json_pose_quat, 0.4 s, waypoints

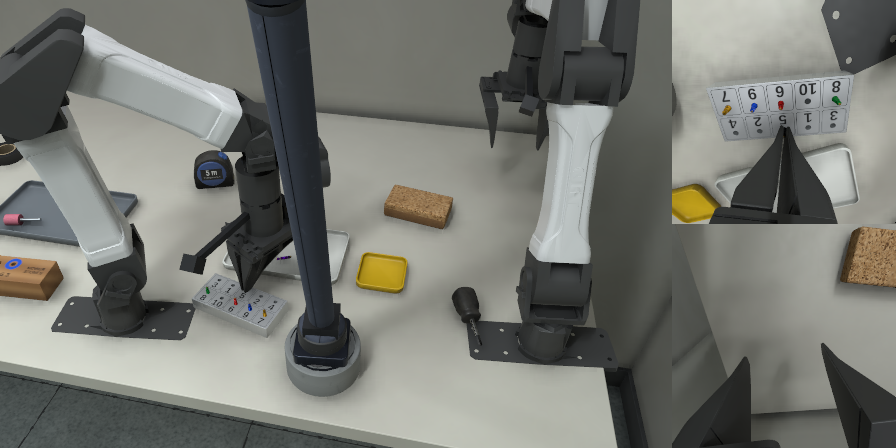R 397 -295 122, 0 1 -100, 1 100 1, 75. L 109 126 34, 0 0 -100, 63 78 0, 4. Camera -466 -58 647, 76 7 -64, 8 -100 0
{"right": {"position": [0.397, -0.295, 0.122], "rotation": [0.003, -0.003, -1.000, -0.007], "gripper": 0.075}, "left": {"position": [0.109, 0.126, 0.034], "rotation": [0.000, 0.332, 0.943, 0.002], "gripper": 0.004}}

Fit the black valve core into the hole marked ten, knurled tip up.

{"left": {"position": [0.110, 0.127, 0.047], "rotation": [0.000, 0.332, 0.943, -0.001], "gripper": 0.000}}
